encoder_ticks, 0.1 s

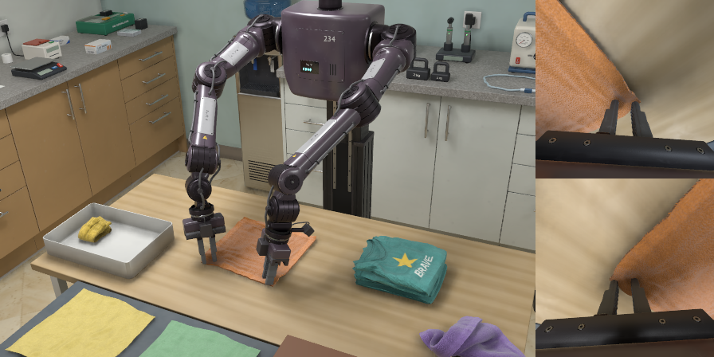R joints 78 10 -121 41 -44 16 88, 654 -118 17, 18 17 -97, -71 71 -1, 19. L joints 75 1 -119 30 -47 18 86, 662 76 17, 17 -17 -97, 71 71 0, 19. Torso joints 819. Base. Camera 1732 708 985, -76 -44 -47, -47 88 -5
2938,2157,673,2515,1549,2229,3052,19,2906,2057,692,2386,1517,2252,3031,19,819,0,0,2048

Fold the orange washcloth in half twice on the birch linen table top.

2932,2154,674,2512,1549,2233,3053,14,2905,2062,697,2402,1518,2240,3035,16,819,0,0,2048
